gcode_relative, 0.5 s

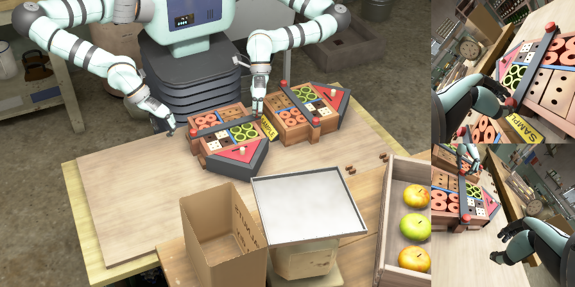R 456 -241 179, 0 0 -100, 77 64 0, 30, tips 13 18 105, 20 61 106, 5 60 105. L 427 67 119, 0 0 -100, -93 37 0, 16, tips 12 -24 105, 21 -52 107, 5 -52 105. Base. Camera 1480 -457 1107, -68 25 -69, 38 93 -4

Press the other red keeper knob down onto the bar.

T1 G91 G1 X0.0 Y0.0 Z0.0 A0.0 B0.0 C0.0 S30.0
T2 G91 G1 X-0.5 Y-0.5 Z2.3 A0.0 B0.0 C0.0 S31.1
T2 M100 (thumb) -0.6 15.0 0.7
T2 M100 (index) 0.6 -15.3 1.0
T2 M100 (middle) 0.0 -9.3 0.5
